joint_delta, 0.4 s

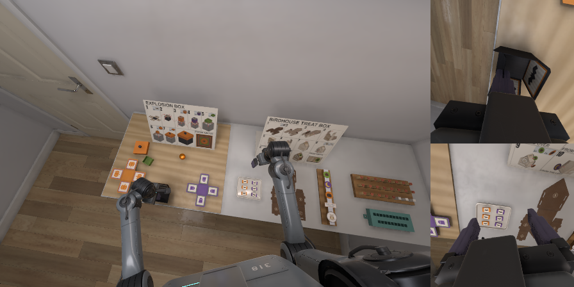R joints -12 -1 7 111 2 -99 -10, 359 -293 202, 0 0 -100, 0 -100 0, 94. L joints -9 5 10 89 -49 -88 110, 313 291 90, -15 5 -99, 93 -34 -16, 1. Torso joints 762. Base. Camera 215 -11 989, 36 -7 -93, -20 -98 0

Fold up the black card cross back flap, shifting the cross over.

R503501500499500500500500 L383575494597503712494499 B500500500
